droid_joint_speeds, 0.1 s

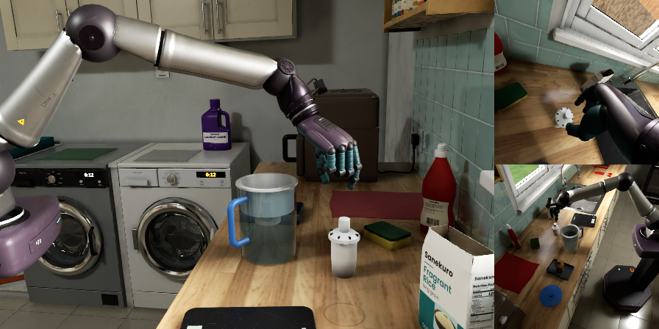R joints 8 47 16 60 134 -53 -106, 752 -56 195, 8 9 -99, 64 -76 -1, 26, tips 15 19 124, 15 75 126, 7 44 74, -10 40 66, -21 39 59. Torso joints 747. Base. Camera 488 -849 438, 10 97 -24, 99 -11 -4

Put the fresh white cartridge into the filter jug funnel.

[-0.11, 0.17, -0.10, -0.08, -0.12, -0.11, 0.12, 0.73, 0.000, 0.000, 0.000, 0.000, 0.000, 0.000, 0.000, 0.000, 0.000, 0.000, 0.000, 0.000, 0.000, 0.000, 0.000, 0.000, 0.000, 0.000, 0.00]
